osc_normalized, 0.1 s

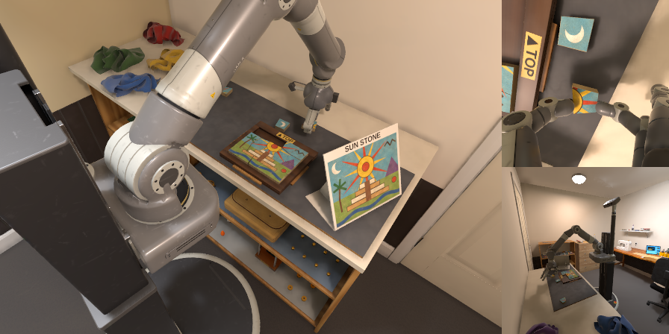R 690 76 853, 5 2 -100, 91 42 5, 32, tips 0 -29 158, 30 111 168, 0 26 160, -30 109 169. Base. Camera -64 -411 1570, 46 49 -74, 75 -66 3

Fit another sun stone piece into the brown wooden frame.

[-0.147, 0.015, 0.043, 0.002, -0.002, -0.069, 0.78, 0.000, 0.000, 0.000, 0.000, -0.011, 0.008, 0.000, 0.000, 0.000, 0.000, -0.018, 0.011, 0.000, 0.000, 0.000]
